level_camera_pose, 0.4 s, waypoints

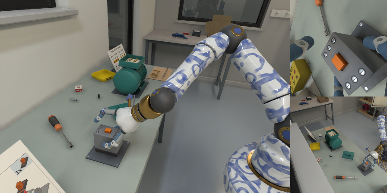R -112 439 499, -71 67 20, 64 74 -20, 88, tips 0 -52 147, 45 26 147, -45 26 147. Base. Camera 536, 3 50 87, 100 -6 0
R472610375429567520564574480088t500500500i500500500m500500500 B500500500

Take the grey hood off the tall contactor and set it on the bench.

R470616375428567520564574480080t500505500i496497500m504497500
